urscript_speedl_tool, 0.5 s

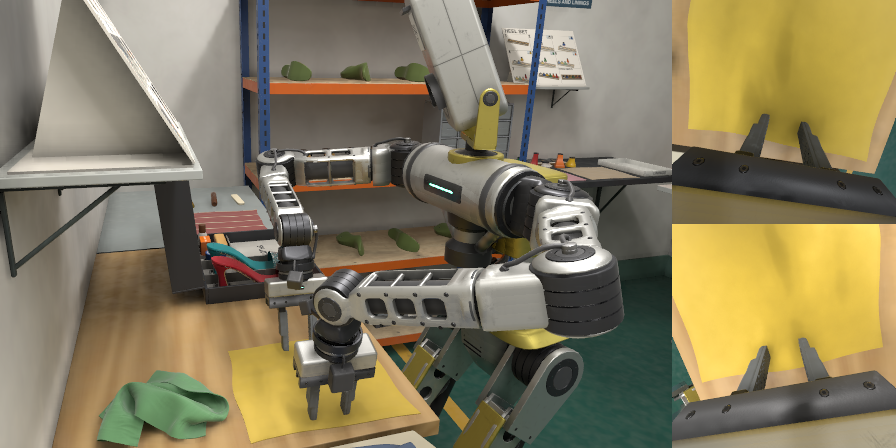R -56 514 907, 6 98 -21, -96 0 -29, 41. L 2 514 711, -6 98 21, 96 0 29, 41. Base. Camera 531, 1 30 95, 100 -2 0

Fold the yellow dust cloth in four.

speedl(in_tool([-0.006, 0.000, 0.005, 0.00, 0.01, -0.01]), a=5) # right
rq_move(204) # right
speedl(in_tool([-0.006, -0.001, 0.006, 0.00, 0.00, 0.02]), a=5) # left
rq_move(209) # left
set_base([0.000, 0.000, 0.000])
